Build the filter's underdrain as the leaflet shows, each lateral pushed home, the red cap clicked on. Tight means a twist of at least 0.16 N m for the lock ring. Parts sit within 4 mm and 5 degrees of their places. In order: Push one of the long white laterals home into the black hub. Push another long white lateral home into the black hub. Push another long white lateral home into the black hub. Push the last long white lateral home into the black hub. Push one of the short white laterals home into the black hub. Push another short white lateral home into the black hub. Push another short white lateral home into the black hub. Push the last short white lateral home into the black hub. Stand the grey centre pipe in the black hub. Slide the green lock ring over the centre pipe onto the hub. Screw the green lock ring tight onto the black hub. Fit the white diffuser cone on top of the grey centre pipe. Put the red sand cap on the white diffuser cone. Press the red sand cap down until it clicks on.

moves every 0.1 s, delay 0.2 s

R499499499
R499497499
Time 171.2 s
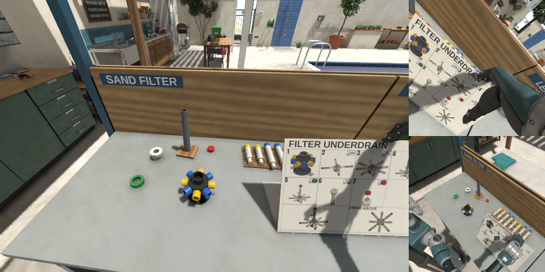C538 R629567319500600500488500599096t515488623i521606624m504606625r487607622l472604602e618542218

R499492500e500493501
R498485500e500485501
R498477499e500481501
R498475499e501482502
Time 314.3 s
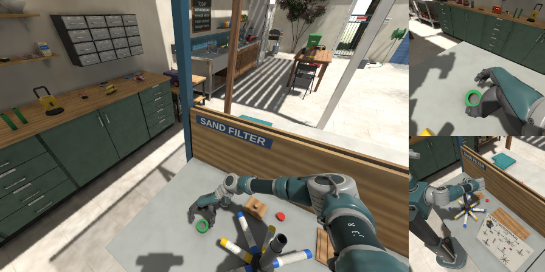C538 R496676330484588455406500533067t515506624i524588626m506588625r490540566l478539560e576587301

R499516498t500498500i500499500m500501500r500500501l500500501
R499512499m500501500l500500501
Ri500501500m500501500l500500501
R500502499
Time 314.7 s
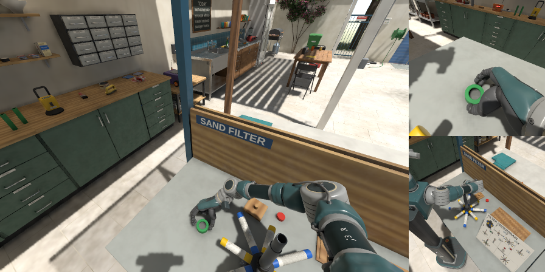C538 R496684330484588455406500533060t515510625i523585626m506586625r490540566l479539560e573593300

Rl500500499
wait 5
R500501498
hold
hold
Rt500505500i500496500m500495500
hold
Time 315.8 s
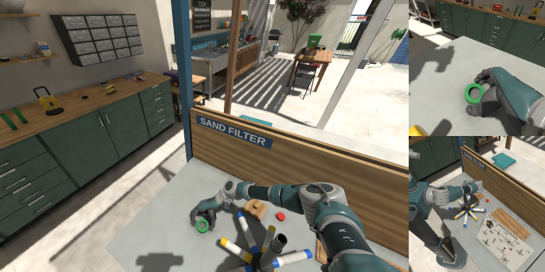C538 R496685330484588455406500533064t515507624i523586626m507587625r490540566l478539559e572594299

Ri500496500
Rt500504500i500495500m499495500
R499500499t500504500
Rt500504500i500495500m499495500
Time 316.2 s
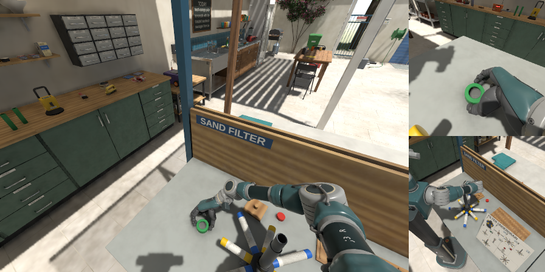C538 R496685330484588455406500533055t515512625i523582626m507583625r490540566l478539559e572594299

Rt500499500i500499500m500495501
hold
Rm500495500
Rm500494500
Rt500503500i500498500m499498500
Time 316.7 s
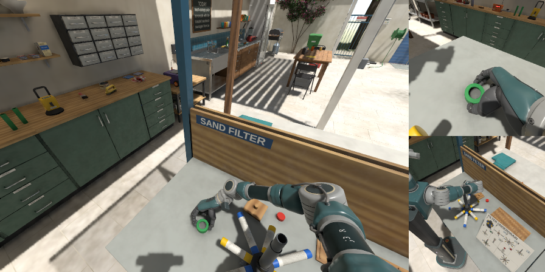C538 R496685331484588455406500533051t515512625i524579626m507579626r490540566l478539559e572594300

Rt500510499i500495499m499497499r500501498l501500499
Rt501516498i500493499m499495498r500500497l501500497
Rt501516498m500493498r500500497
R500496499i499492499m500492498r500500497l501500497e501495502
R500488499t501515498r500500497e505490502
